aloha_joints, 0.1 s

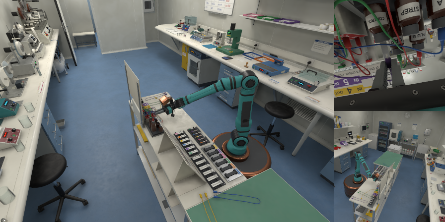R joints 26 2 118 121 35 -131, 792 -233 125, 99 7 -16, -7 100 1, 10. Camera 1104 882 981, -28 -76 -59, -94 35 -1
[0.453, 0.039, 2.054, 2.106, 0.612, -2.281, 0.09]

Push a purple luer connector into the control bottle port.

[0.459, 0.046, 2.080, 2.147, 0.640, -2.331, 0.00]
